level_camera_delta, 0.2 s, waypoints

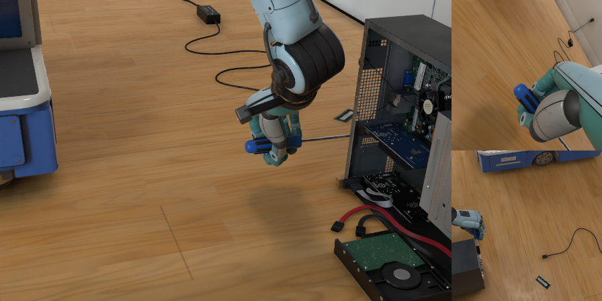R 97 503 914, 23 96 14, -43 -3 90, 0, tips 19 55 144, 24 65 148, 5 60 147, -16 64 146, -34 71 131. Camera 573, 1 47 88, 100 -3 0

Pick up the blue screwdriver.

R500500502510500504500t503521490i499482492m500499499r500499499l501498499
